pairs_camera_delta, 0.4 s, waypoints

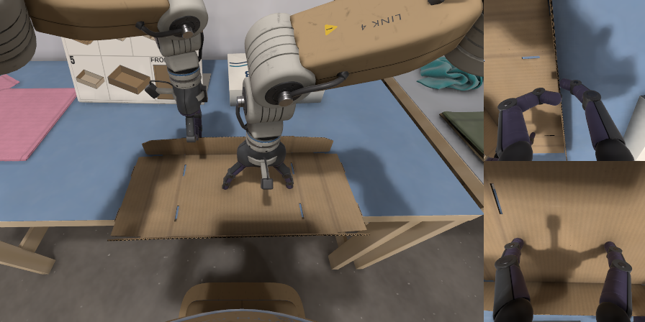R 37 55 490, 0 61 79, -100 1 -1, 126, tips 0 -75 146, 0 75 146. L -110 -66 526, -1 62 78, 0 -78 62, 0, tips 0 0 146, 0 -11 108. Base. Head 0 52. Camera 1235, 0 -61 -79

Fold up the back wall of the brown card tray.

R: position x=+1 y=+5 z=+7 rotation rx=+0.1 ry=+0.1 rz=+0.5 grip=-8 thumb thumb_x=+0 thumb_y=+12 thumb_z=+5 index index_x=+0 index_y=-17 index_z=+5 | L: position x=+1 y=-10 z=+13 rotation rx=+0.2 ry=+0.0 rz=+0.0 thumb thumb_x=+0 thumb_y=+0 thumb_z=+0 index index_x=+0 index_y=+0 index_z=+0 | base forward=+0 left=+0 turn_left=+0.0
